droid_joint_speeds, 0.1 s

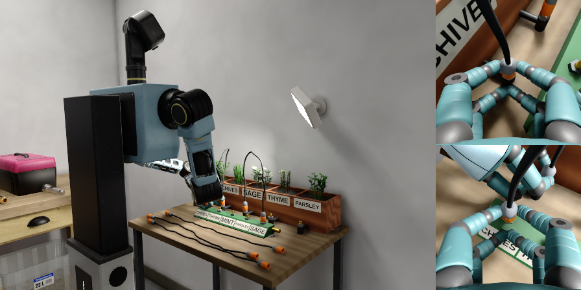R joints 17 -5 -57 75 -14 -48 126, 481 138 863, 63 36 -69, 50 -87 1, 15, tips 19 -14 130, 19 17 131, -19 3 128, -19 -7 128. L joints 37 35 -58 67 94 -37 29, 575 139 856, 38 -62 -69, -87 -50 -3, 13, tips 18 15 129, 19 -15 130, -19 -5 127, -19 5 127. Torso joints 817. Base. Camera -537 -909 1305, 72 68 -11, 68 -73 -2

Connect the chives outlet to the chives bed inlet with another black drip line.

[0.00, 0.00, 0.00, -0.01, 0.00, 0.00, 0.00, 0.85, 0.000, -0.037, 0.006, 0.000, 0.052, 0.011, 0.000, 0.041, 0.011, 0.000, -0.042, 0.011, 0.00, 0.00, 0.00, -0.01, 0.00, 0.00, -0.01, 0.88, 0.000, 0.066, 0.021, 0.000, -0.097, 0.036, 0.000, -0.076, 0.036, 0.000, 0.077, 0.036, 0.000, 0.000, 0.000, 0.00]
